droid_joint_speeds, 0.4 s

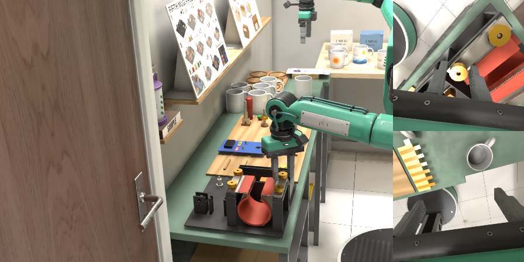R joints 136 64 -119 104 112 -98 37, 516 -397 307, 0 0 -100, 0 -100 0, 110. L joints 92 101 -87 113 92 -95 141, 381 585 144, 0 -1 -100, 79 62 -1, 34. Torso joints 564. Base. Camera 69 1851 849, 38 -84 -39, -92 -38 -7

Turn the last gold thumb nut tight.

[0.00, 0.00, 0.01, 0.00, 0.00, -0.01, 0.00, 0.00, 0.05, 0.00, -0.04, 0.00, 0.00, -0.02, 0.02, 1.00, -0.002, 0.000, 0.000, 0.000]
